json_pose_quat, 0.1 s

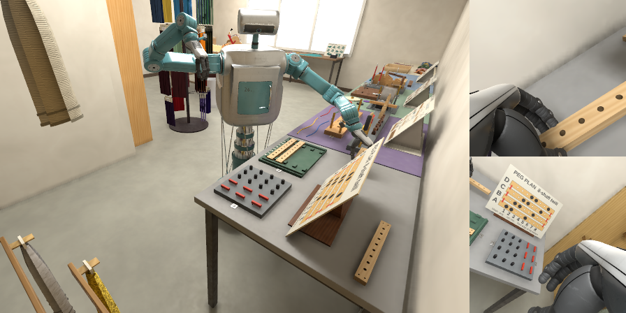R 357 -330 382, 0 0 -100, 95 30 0, 33, tips 15 23 124, 24 71 125, 6 70 125. L 634 367 53, 15 -17 -97, -77 -64 -1, 27, tips 15 -25 124, 24 -67 126, 7 -67 125. Base. Camera 1410 -451 595, -83 23 -50, 24 97 4
{"right": {"position": [0.357, -0.330, 0.382], "rotation": [0.000, -0.593, -0.805, -0.001], "gripper": 0.033, "thumb": [0.015, 0.023, 0.124], "index": [0.024, 0.071, 0.125], "middle": [0.006, 0.070, 0.125]}, "left": {"position": [0.634, 0.367, 0.053], "rotation": [0.044, 0.898, -0.425, 0.106], "gripper": 0.027, "thumb": [0.015, -0.025, 0.124], "index": [0.024, -0.067, 0.126], "middle": [0.007, -0.067, 0.125]}, "base": [0.000, 0.000, 0.000]}

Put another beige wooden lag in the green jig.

{"right": {"position": [0.356, -0.330, 0.382], "rotation": [-0.001, -0.593, -0.805, -0.001]}, "left": {"position": [0.592, 0.341, 0.053], "rotation": [0.037, 0.897, -0.426, 0.113], "gripper": 0.012, "thumb": [0.017, -0.042, 0.120], "index": [0.023, -0.056, 0.123], "middle": [0.006, -0.060, 0.122]}}
